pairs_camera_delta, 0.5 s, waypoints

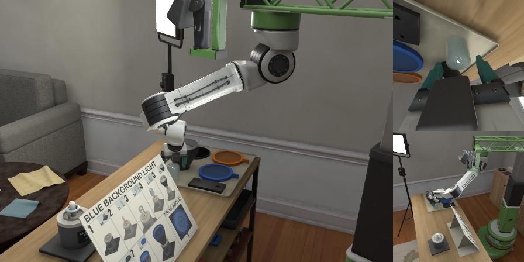R -102 148 1653, -10 69 72, -98 7 -21, 82. Base. Camera 1608, 1 -93 -36

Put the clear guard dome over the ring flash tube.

position x=-2 y=+23 z=+15 rotation rx=+0.0 ry=+0.0 rz=-0.1 grip=-40 | base forward=+0 left=+0 turn_left=+0.0
